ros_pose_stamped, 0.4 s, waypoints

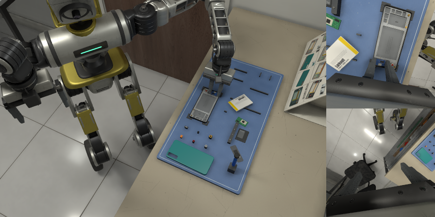R 359 -183 381, 0 0 -100, 0 100 0, 110. L 286 411 32, 13 -16 -98, -77 -64 0, 26. Base. Camera 910 -45 1059, -52 19 -83, 40 92 -4
right_pose: {position: {x: 0.3589, y: -0.1833, z: 0.3813}, orientation: {x: 0.000, y: 1.000, z: -0.001, w: 0.001}}
right_gripper: {position: 0.1100}
left_pose: {position: {x: 0.2864, y: 0.4109, z: 0.0320}, orientation: {x: 0.902, y: -0.420, z: 0.092, w: 0.045}}
left_gripper: {position: 0.0256}
base: {forward: 0.0000, left: 0.0000, turn_left: 0.000}

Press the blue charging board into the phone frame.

left_pose: {position: {x: 0.2864, y: 0.4108, z: 0.0336}, orientation: {x: 0.902, y: -0.419, z: 0.092, w: 0.045}}
left_gripper: {position: 0.0306}
base: {forward: -0.0001, left: 0.0000, turn_left: 0.000}
